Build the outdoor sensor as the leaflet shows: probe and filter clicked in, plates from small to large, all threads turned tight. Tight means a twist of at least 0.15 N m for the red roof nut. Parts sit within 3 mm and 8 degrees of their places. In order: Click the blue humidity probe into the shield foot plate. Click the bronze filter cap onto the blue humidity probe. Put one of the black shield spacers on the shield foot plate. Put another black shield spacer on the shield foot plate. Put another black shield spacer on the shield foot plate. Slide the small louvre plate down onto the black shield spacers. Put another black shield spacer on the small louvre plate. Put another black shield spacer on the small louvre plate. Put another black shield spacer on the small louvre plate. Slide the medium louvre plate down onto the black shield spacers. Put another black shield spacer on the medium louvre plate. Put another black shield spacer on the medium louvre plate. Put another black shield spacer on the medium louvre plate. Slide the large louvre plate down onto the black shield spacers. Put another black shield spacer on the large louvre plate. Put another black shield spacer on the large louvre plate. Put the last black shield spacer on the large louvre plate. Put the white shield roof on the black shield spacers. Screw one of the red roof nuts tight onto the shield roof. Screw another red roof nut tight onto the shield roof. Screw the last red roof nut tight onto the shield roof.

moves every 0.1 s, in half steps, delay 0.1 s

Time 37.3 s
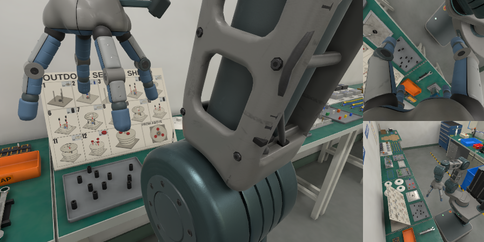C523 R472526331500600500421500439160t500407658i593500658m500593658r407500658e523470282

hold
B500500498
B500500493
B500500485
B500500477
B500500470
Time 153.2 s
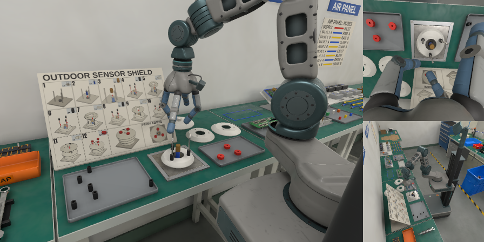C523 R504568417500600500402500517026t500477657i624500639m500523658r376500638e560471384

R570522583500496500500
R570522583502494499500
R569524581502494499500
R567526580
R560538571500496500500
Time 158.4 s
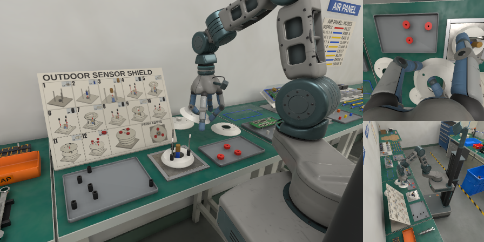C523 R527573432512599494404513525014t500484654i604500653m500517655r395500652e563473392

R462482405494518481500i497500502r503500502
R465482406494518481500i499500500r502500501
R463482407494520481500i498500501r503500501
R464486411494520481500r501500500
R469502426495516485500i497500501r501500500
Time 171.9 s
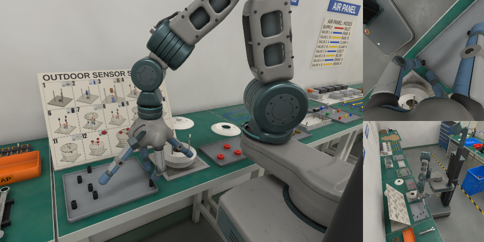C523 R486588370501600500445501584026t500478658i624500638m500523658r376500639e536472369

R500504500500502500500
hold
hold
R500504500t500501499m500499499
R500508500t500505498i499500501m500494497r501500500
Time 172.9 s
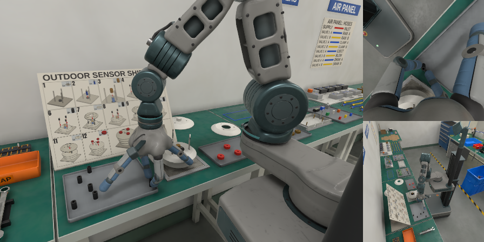C523 R486594370500600500448500585014t500483656i623500639m500516655r377500639e532473369

Rt500493503m500509505
Rt500493504m500511506r495500496
Rt500497502m500505503
Rt500504500m500496500
R500500500t500506499m500493499
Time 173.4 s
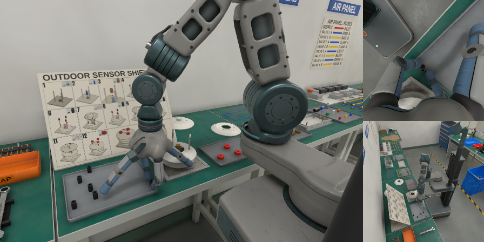C523 R486595370500600500448500585022t500479658i623500639m500521658r376500638e531474369

Rt500506499m500493499
Rt500505500m500494500
Rt500504500m500495500
Rt500501500m500499500
Rt500503497i499500501m500494496r501500501
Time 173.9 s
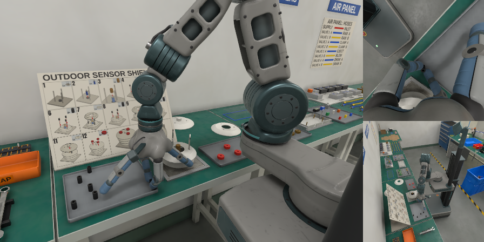C523 R486595370500600500448500585009t500486658i623500639m500514658r376500638e531474369

Rt500507496i494500505m500488493r504500504
Rt500510495m500485491r507500506
Rt500509495i493500505r507500506
Ri493500505r507500506
Ri493500505r507500505
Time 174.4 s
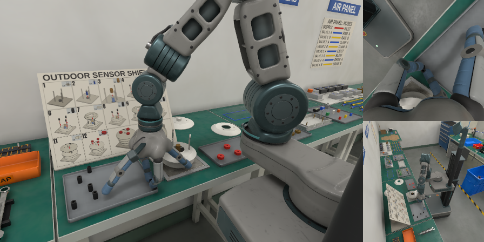C523 R486595370500600500448500585006t500487657i618500643m500512657r381500643e531474369

Ri493500505r507500505
Ri493500505r507500505
R500498500i493500505r507500505
R500494500i493500504r506500504
R500474500t500508496i492500504r502500501
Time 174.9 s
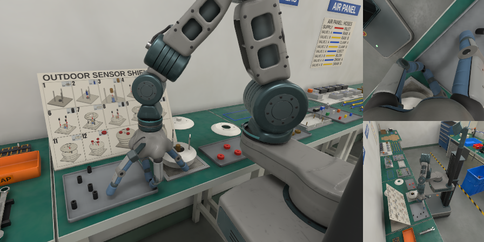C523 R486595370500600500448500585006t500487656i608500650m500512657r391500650e531474369

R501448502500498500500i493500504r499500499
R504422511500494500500i494500503r500500499
R508408525500488500500r502500501
R513416542500476500500r505500503
R518432559499468498500r506500503
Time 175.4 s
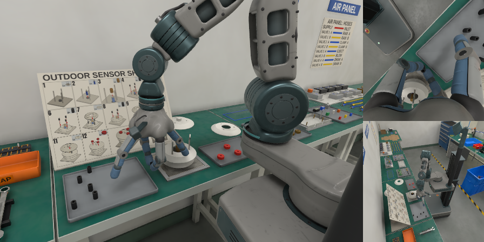C523 R486580372500600500444500583006t500487656i599500655m500512657r394500652e543470370

R519446567499464498500
R519454569499462498500
R521458567500462500500r503500501
R521460567500464500500
R521460567500464500500
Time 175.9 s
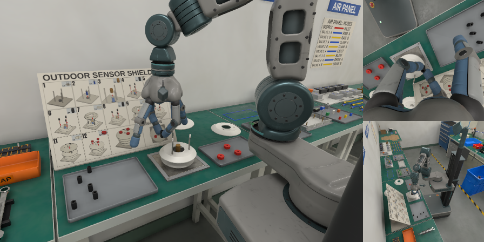C523 R492565389500600499420500560006t500487656i598500656m500512657r401500655e555469374

R519462567502462499500
R518470564502462499500
R518486557500464500500
R514520544500466500500
R509552529502468499500
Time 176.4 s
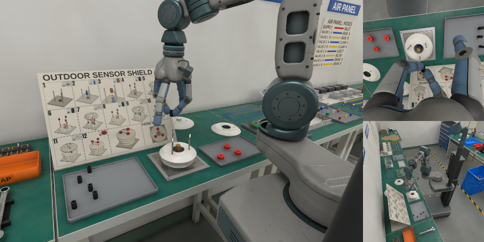C523 R497557406499600499404500529006t500487656i598500656m500512657r402500655e560469378

R502562514502476499500
R501554502502484499500
R502532499
hold
R500500500
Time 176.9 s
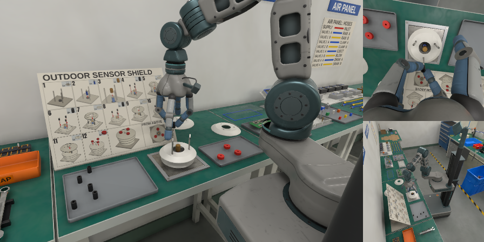C523 R498569410500600500401500510006t500487656i598500656m500512657r402500655e555471382

hold
hold
R499502498
R499504498
R497506499
R498506501
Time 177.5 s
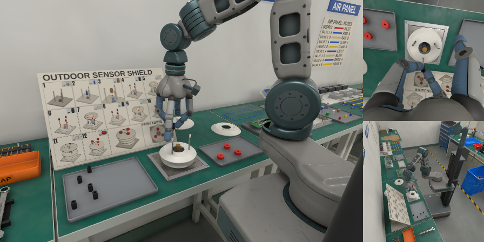C523 R498570410500600500401500511006t500487656i598500656m500512657r402500655e555471382

R500508500
R502508499
hold
hold
hold
R500516500
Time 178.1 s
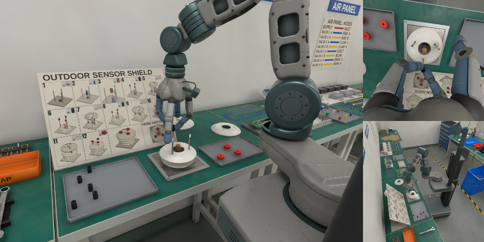C523 R498572410500600500401500511006t500487656i598500656m500512657r402500655e554471382

R500534500
R500548500
R500550500
R500540500
R500526500
